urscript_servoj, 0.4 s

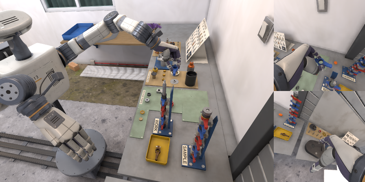R joints 121 47 -96 98 85 -81 51, 588 -211 404, 0 0 -100, 100 0 0, 96, tips 15 -12 123, 21 106 124, 4 106 125, -13 107 122, -28 104 102. L joints 121 41 -110 79 72 -71 106, 727 295 396, 42 -27 -87, -55 -83 -1, 13, tips 16 -26 124, 15 -64 126, 7 -45 62, -10 -43 56, -22 -42 51. Torso joints 654. Camera 906 -331 833, -41 62 -67, 87 48 -9
servoj([2.1136, 0.8193, -1.6692, 1.7051, 1.4766, -1.4088, 0.8972]) # right
rq_move(0) # right
set_thumb([0.015, -0.012, 0.123]) # right
set_index([0.021, 0.106, 0.124]) # right
set_middle([0.004, 0.106, 0.125]) # right
set_ring([-0.013, 0.107, 0.122]) # right
set_little([-0.028, 0.104, 0.102]) # right
servoj([2.1070, 0.7135, -1.9248, 1.3703, 1.2535, -1.2422, 1.8539]) # left
rq_move(220) # left
set_thumb([0.016, -0.026, 0.124]) # left
set_index([0.015, -0.064, 0.126]) # left
set_middle([0.007, -0.045, 0.062]) # left
set_ring([-0.010, -0.043, 0.056]) # left
set_little([-0.022, -0.042, 0.051]) # left
set_torso([0.654])

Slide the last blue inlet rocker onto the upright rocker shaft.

servoj([2.1145, 0.8180, -1.6689, 1.7065, 1.4763, -1.4096, 0.8994]) # right
servoj([2.1297, 0.6265, -1.9211, 1.4753, 1.2496, -1.3210, 2.0246]) # left
rq_move(255) # left
set_thumb([0.018, -0.046, 0.118]) # left
set_index([0.018, -0.046, 0.119]) # left
set_middle([0.007, -0.045, 0.063]) # left
